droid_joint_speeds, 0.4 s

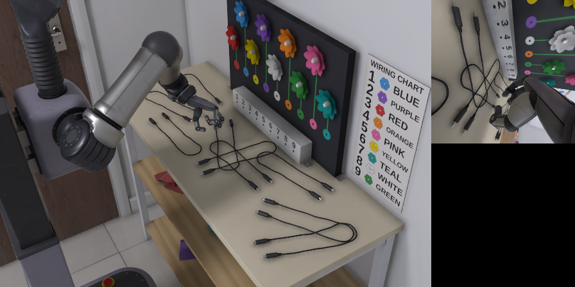R joints 126 -10 43 98 98 82 -84, 454 -22 91, -20 -57 -80, 94 -34 0, 12, tips 14 22 90, 14 57 91, 5 36 62, -9 34 55. Torso joints 724. Base. Camera -104 -1130 1013, 36 70 -62, 87 -50 -6

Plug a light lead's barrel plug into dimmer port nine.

[0.09, 0.06, -0.05, 0.18, -0.09, -0.13, 0.00, 0.85, 0.000, 0.000, 0.000, 0.000, 0.000, 0.000, 0.000, 0.000, 0.000, 0.000, 0.000, 0.000, 0.000, 0.000, 0.000, 0.000]
